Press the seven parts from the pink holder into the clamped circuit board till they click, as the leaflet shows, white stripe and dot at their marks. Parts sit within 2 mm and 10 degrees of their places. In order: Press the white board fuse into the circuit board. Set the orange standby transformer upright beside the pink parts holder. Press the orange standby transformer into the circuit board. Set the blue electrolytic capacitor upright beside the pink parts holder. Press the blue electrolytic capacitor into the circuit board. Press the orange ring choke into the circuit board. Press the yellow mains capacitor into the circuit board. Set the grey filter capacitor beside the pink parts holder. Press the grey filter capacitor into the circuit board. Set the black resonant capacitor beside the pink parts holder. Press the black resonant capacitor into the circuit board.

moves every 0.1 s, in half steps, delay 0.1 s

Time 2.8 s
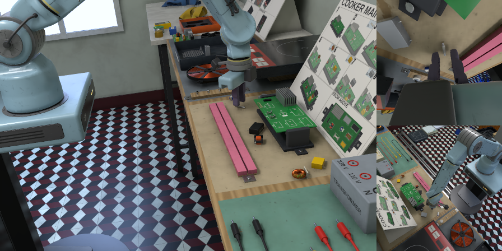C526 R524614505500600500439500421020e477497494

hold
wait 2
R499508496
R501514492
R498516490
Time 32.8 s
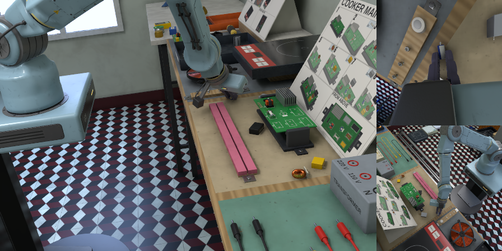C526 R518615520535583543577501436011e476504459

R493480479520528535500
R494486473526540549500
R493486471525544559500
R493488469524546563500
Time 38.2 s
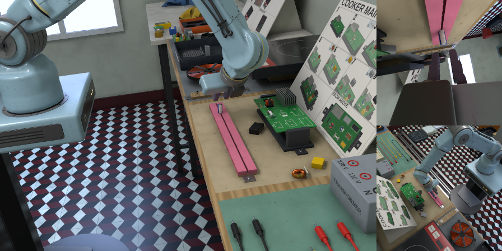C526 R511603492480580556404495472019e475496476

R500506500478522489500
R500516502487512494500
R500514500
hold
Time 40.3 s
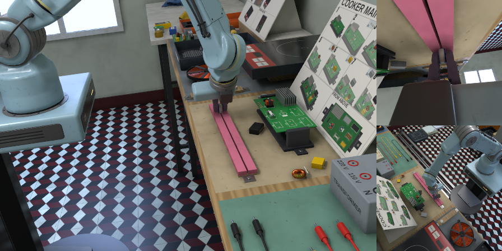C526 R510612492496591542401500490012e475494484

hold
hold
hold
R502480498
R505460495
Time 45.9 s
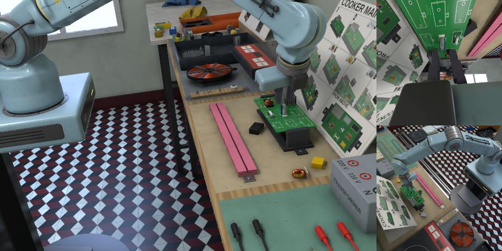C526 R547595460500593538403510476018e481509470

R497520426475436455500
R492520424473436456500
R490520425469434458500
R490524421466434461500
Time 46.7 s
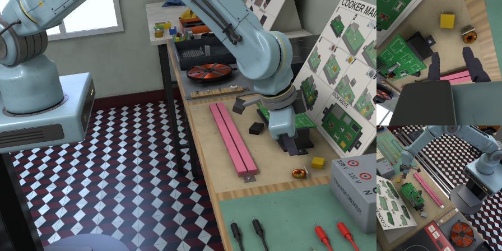C526 R543605427533594508481515403041e470502448

R496528458476470486500
R499528478487484492500
R499520492
hold
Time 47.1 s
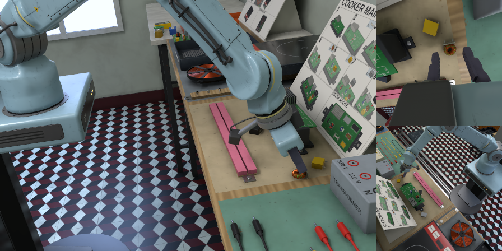C526 R542610420540592502503500400041e467505439

hold
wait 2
R504506501500498500500
R506514501
R506522499
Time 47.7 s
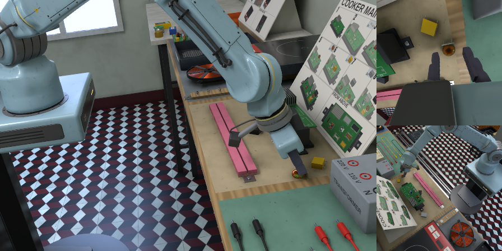C526 R542611420540592502504500400041e468506438

R504522497
R501518496
R501512494
R501506496
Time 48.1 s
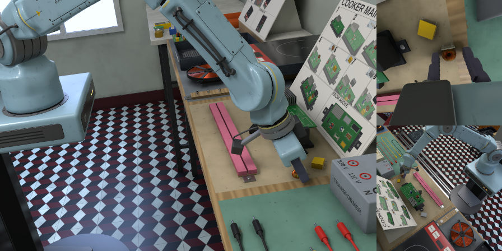C526 R543615419540592502504500400041e469510437

hold
hold
R500500500500500500460
R500500500500500500460
R500500500500500500460
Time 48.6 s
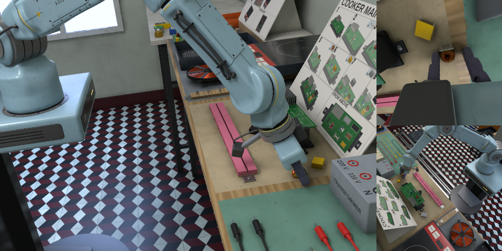C526 R543616419540592502504500400041e469511437

hold
hold
hold
hold
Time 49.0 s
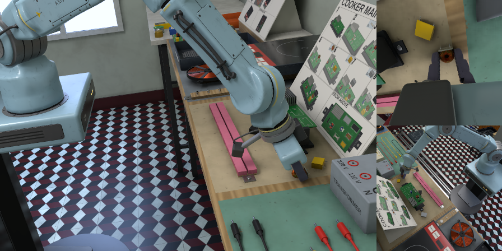C526 R543616419540592502504500400026e469511437

hold
R498480500498498498500
R496458503495492497500
R496440511489474492500
R495438519480454487500
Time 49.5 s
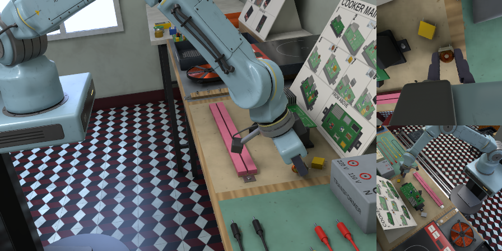C526 R543612419541591501506499400026e467507437

R495450523473440482500
R496464525466434479500
R498480525464432477500
R498486527460432476500
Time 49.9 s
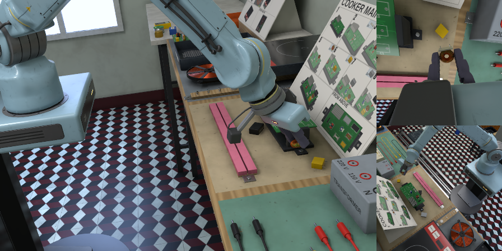C526 R542601423551586502544477413026e459499433

R500494524458436474500
R502498524458438474500
R501500522454440477500
R503502520452442475500
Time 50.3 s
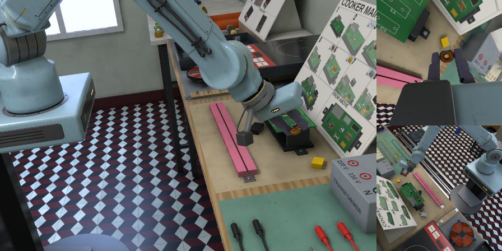C526 R542599429564577505571444457026e455499427

R506502523450444475500
R505502521447446474500e517500520
R506500523445448474500e523498531
R507500521443450472500e528498540
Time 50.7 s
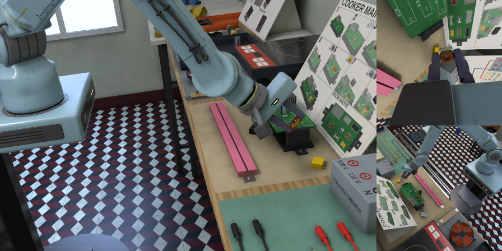C526 R543599434574567506566426513026e457499430

R508498523441454473500e531500546
R508496523439456473500e532500548
R510496525437458473500e534504549
R510494525435460472500e532506548
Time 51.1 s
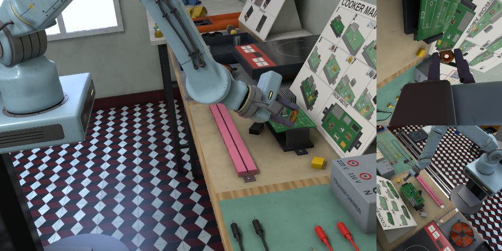C526 R544599439583555508537434565026e463499439

R508494527433462472500
R508492527433466474500
R508494525441472475500
R505498521450478477500
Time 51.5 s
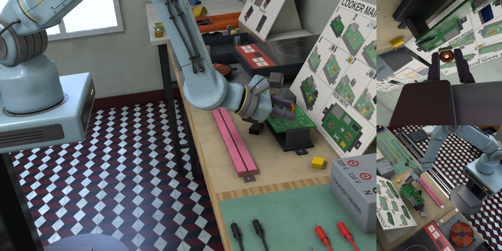C526 R546597444590542509504471596026e470501450

R502510514465486485500
R502518510481492493500
R501516504
hold
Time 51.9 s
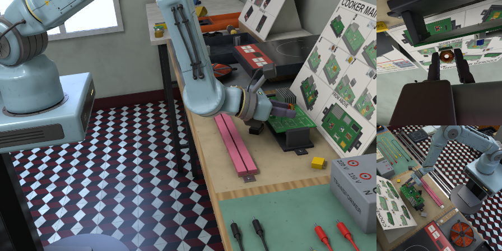C526 R547599448594534510490499600026e475505455

hold
hold
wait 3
R500502502
R501504504500498500500
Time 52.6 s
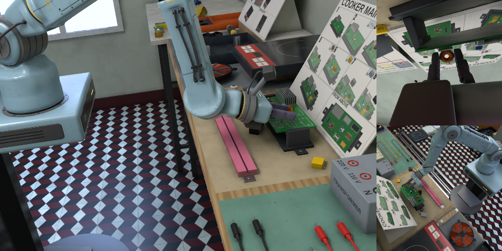C526 R547600448594534510490499599026e475505455

R501506504
R500506502
R500506500
R500506500
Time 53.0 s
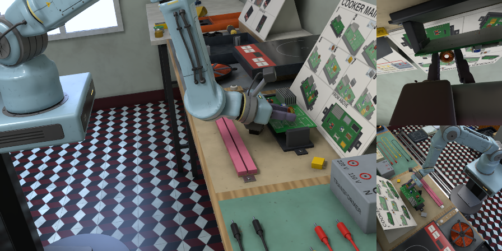C526 R547601449594534510489500599026e476506455

R500508500
R500508500e501508492
R500504498
R499504496
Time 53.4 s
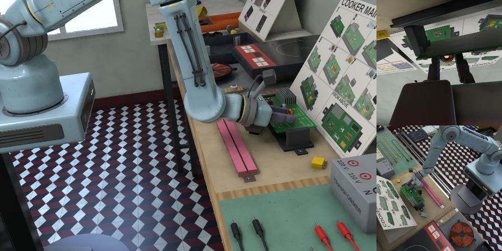C526 R547602449594533511489499599026e476507455

R501504494
R501504492
R501504494
hold
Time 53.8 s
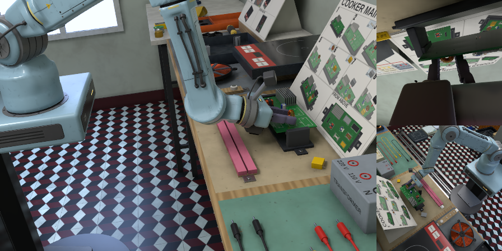C526 R547602448594534511489499599026e476508454

R500502498
R500502500
R500500500
hold
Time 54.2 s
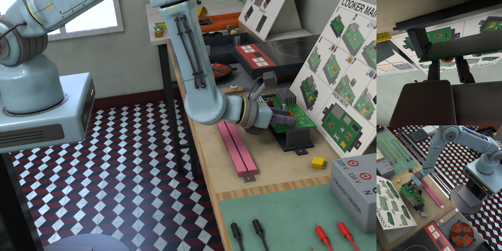C526 R547603448593534511489499599026e476508454

hold
R500510500
R500518500
R500520498
R500518498
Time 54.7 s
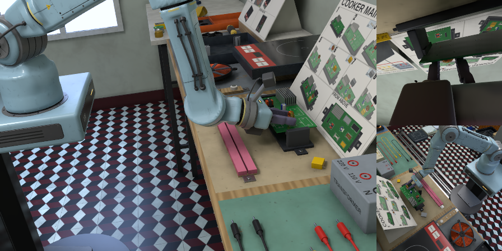C526 R547603448594532511489499599026e476509453

R500510498
R500502498499502504510
R500502498498502502507
hold
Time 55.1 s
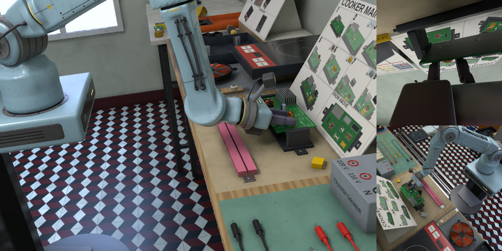C526 R547603448594533510489499599028e476509454

hold
R500498502
hold
hold
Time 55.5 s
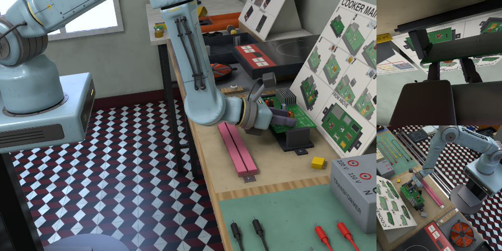C526 R547603448594533510490500599033e476509454

hold
R500500498
R499494496
R497478494
R493462495504500501500
R493464491522508511500
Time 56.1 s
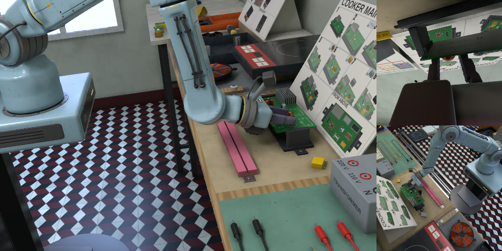C526 R547601448594533510490500599033e476507454

R494476487542518520500e471462480
R498490484555528526500e471470470
R497500482561534529506
R498504484563538529500
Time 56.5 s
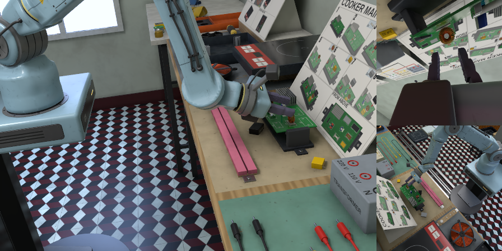C526 R546596445590542509503473596033e470499451

R496506484563540529500
R498506486561542529500
R498504488559546527500
R498502490559548527500
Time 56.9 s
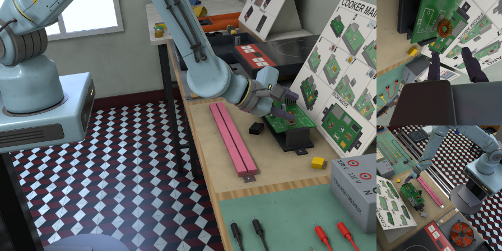C526 R545597442582556506538437567039e465496444

R498500490557550526500
R498500490553554526500
R501498494551556527500
R503498491548558525500
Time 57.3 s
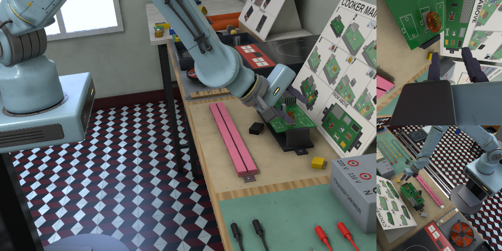C526 R545597440572569503568428516039e461495439

R503498491546560523500
R505496493544562524500
R507496491540564522500
R511496490538566522500
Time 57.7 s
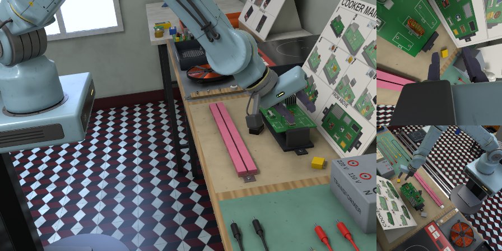C526 R545597438560580500573446459039e462494441

R513496490536566521500
R514498488531568519500
R514502486529570520500e540516573
R516506485525572520500e542526573
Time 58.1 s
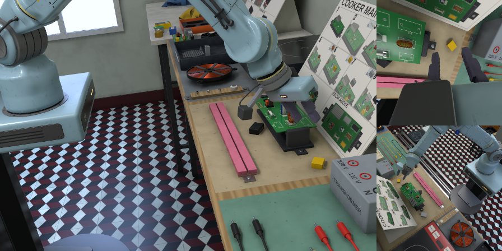C526 R548596435546589497546473415039e468494452

R518510483523572519500e542538562
R519520479521574517500
R517530479517574516500
R515542479512568514500
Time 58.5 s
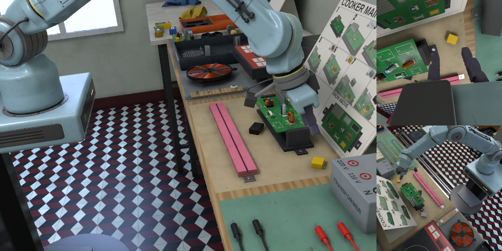C526 R552598431531595493495494400039e477502465

R513550482510556513500
R510550484505540509500
R505542493503522504500
R502524498
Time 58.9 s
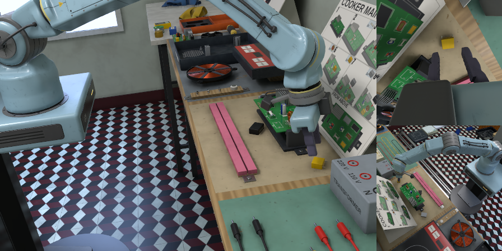C526 R554608427519598490455500411039e484518469

R501508496500502500500
R500500498
hold
hold
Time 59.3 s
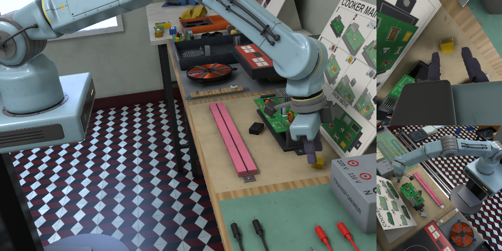C526 R555611427518598490451500413039e485521469

hold
R504506499
R504514497500498500500
R501520496
R501520496
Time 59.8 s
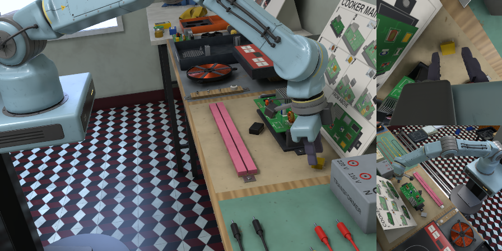C526 R555613427518598490452500412039e485522469

R501516496
R499512496
hold
R498502500
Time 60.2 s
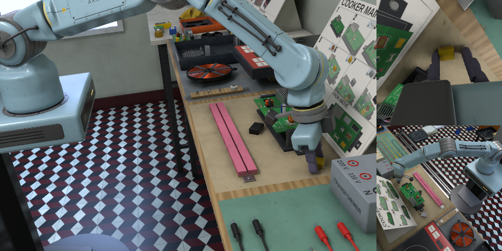C526 R555616426518598490452500412039e486525467

R498500500500500500460
hold
hold
hold
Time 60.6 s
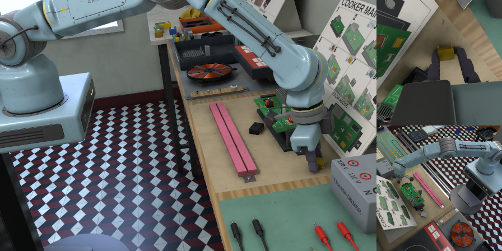C526 R555616426518598490452500412026e486524467

hold
hold
hold
hold
R500480500500498500500
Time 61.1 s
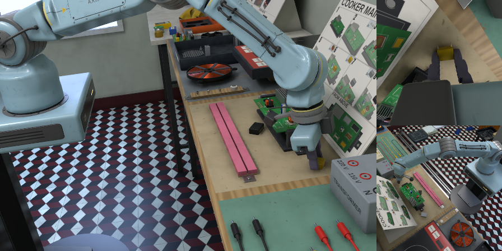C526 R555616426518598490452500412025e486524467

R498458502498492498500
R493436509495472493500
R488428516492450489500
R482434517488436486500
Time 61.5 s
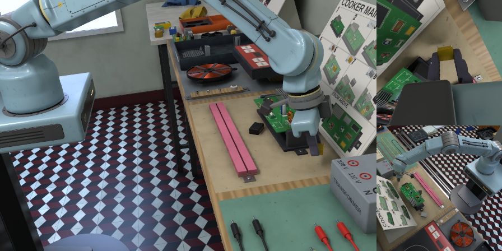C526 R554606427523597490465499406025e483517468

R481450519483428482500
R483468521481426481500
R483478519477426479500
R484486517472428478500
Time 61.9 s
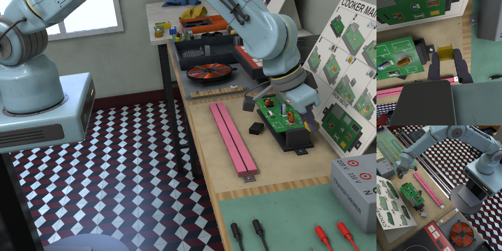C526 R550597431539592494517487402025e474499460

R484490517470428476500
R484496515468432477500
R486498512464434477500
R488502512460436476500
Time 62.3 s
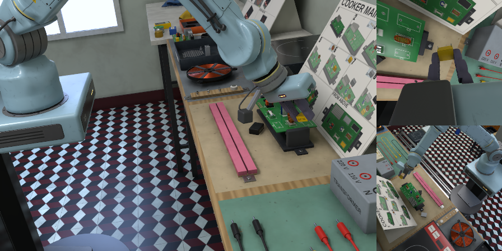C526 R547595435556583498559459430025e464493446

R488504512458438474500
R489504510456440474500
R492502511454442475500
R492504511451446473500e496510484
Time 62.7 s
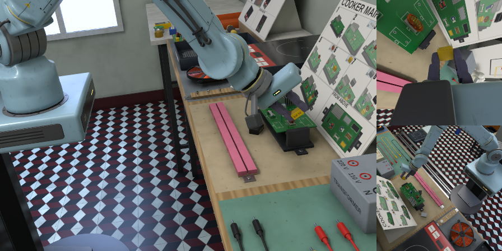C526 R544595437570572501571432481025e459494437

R492502511449448471500e503508495
R494502511445450472500e511506508
R494500511443454470500e517506520
R494500513441456471500e522508525
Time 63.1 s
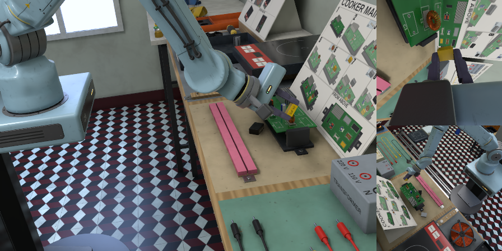C526 R543596440582557505552423537025e459496436

R496498513439460469500e524510527
R496498515437464469500e526514526
R494498515435466470500e526518524
R494498515434470468500
